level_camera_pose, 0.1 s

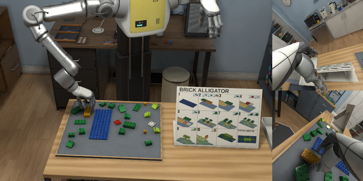R -266 1171 1473, 0 100 0, 100 0 -1, 25, tips 14 22 134, 16 79 136, 7 47 80, -11 43 71. L 325 670 1412, 0 100 0, -36 0 93, 104, tips 9 10 133, 25 -112 135, 6 -113 135, -11 -113 131. Base. Camera 1222, 0 58 81, 100 -1 0
R433793618500600500600500499025t500500500i500500500m500500500r500500500 L581667603500600500464500593104t500500500i500500500m500500500r500500500 B500500500

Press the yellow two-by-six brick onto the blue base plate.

R433796618500600500600500499025t500501500r500500499
